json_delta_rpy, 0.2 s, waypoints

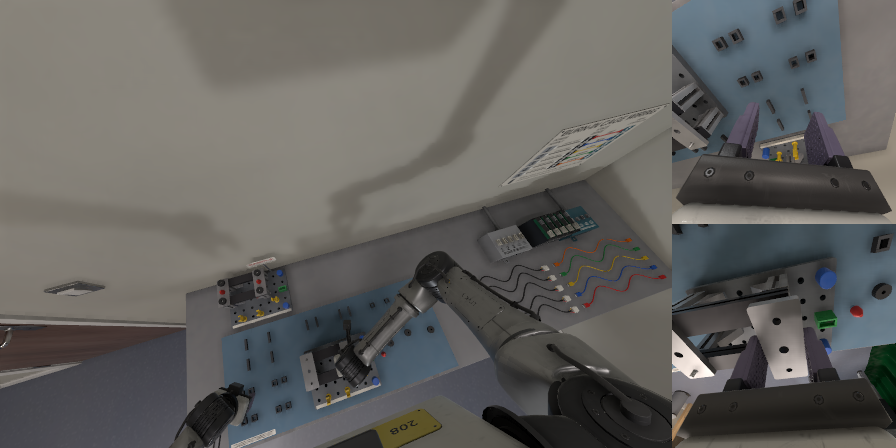R 127 -37 147, 0 0 -100, -2 -100 0, 43. L 133 308 186, 0 0 -100, 53 85 0, 54. Base. Camera 218 -19 1012, 41 -13 -90, -30 -95 0

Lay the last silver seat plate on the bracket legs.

{"right": {"position": {"x": 0.1, "y": 0.0, "z": -8.3}, "grip": 0.36}, "left": {"position": {"x": 0.1, "y": 0.0, "z": 0.0}, "rotation": {"roll": 0.1, "pitch": -0.1, "yaw": 0.1}}}
